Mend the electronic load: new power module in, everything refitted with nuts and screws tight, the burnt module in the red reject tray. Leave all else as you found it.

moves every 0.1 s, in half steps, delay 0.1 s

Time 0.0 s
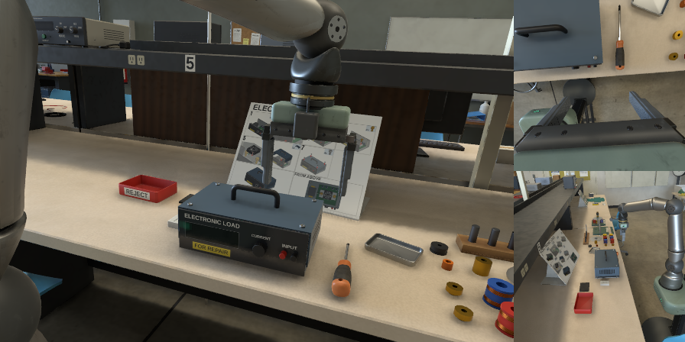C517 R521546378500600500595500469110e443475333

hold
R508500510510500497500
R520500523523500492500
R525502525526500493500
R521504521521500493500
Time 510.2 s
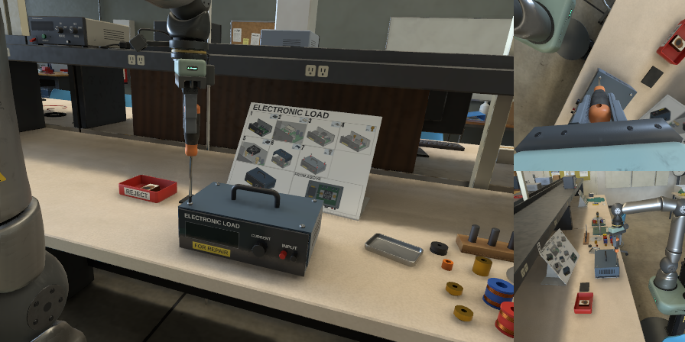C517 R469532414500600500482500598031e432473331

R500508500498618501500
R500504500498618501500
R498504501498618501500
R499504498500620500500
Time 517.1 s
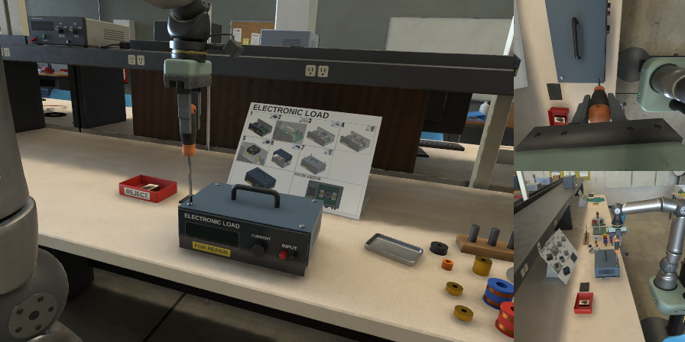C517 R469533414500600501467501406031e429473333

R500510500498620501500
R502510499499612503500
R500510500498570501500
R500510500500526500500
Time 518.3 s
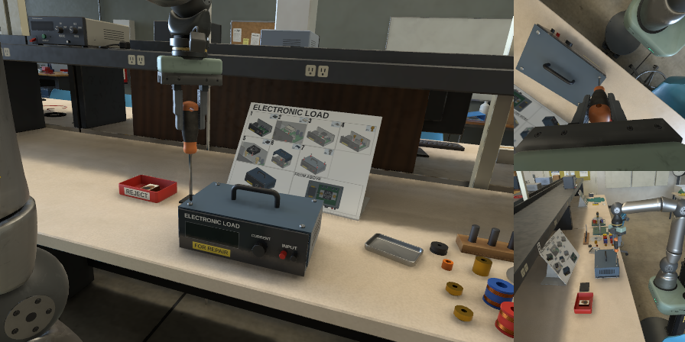C517 R469531414500600500413500451031e428473333

R501500502500384500500
R500500500500384500500
R498500501500384500500
R499500498500382500500
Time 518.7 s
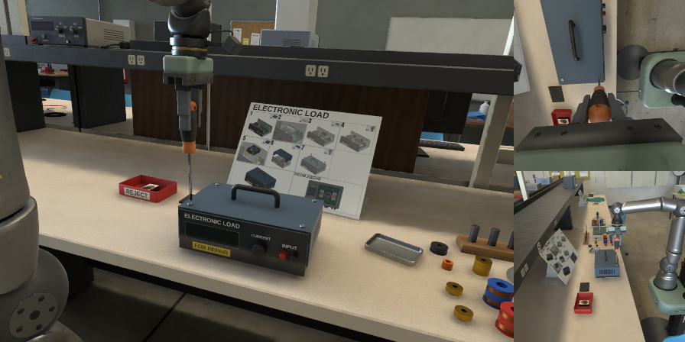C517 R469531414500600500482500402031e429473333

R499500498500382500500
R500500500500384500500e497500502
R500500500500384500500
R500500500499384498500
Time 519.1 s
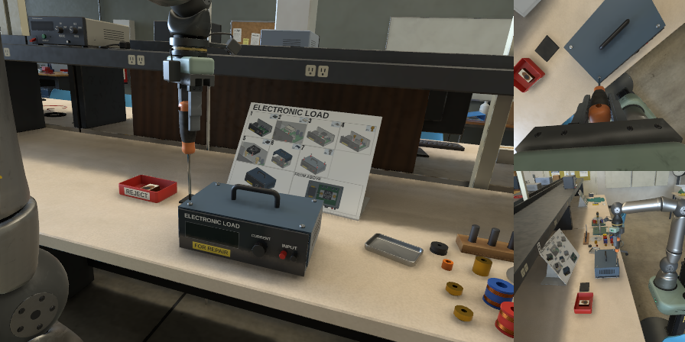C517 R469531414500600500565500424031e429473333

R499500498499384498500
R499500498500382500500
R500500500500382500500
R500500500500384500500
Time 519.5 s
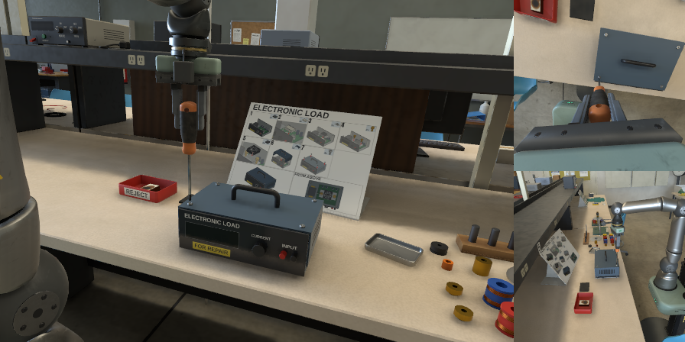C517 R469531414500600500600500503031e429473332

R500500500500384500500
R502498499500382500500
R500498500500382500500
R500500500500384500500
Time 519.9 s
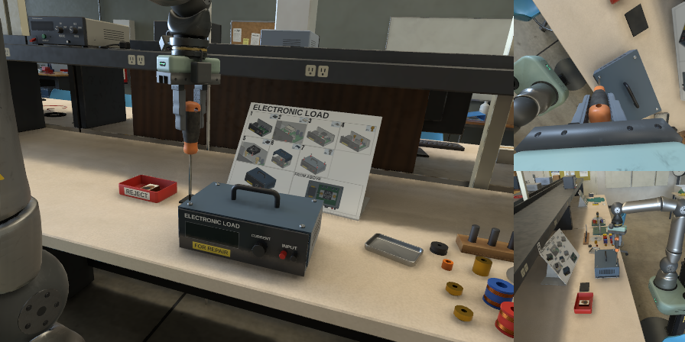C517 R469531414500600500561500580031e430473332

R502500499500384500500
R500500500500384500500
R500502500500392500500
R500510500502432499500
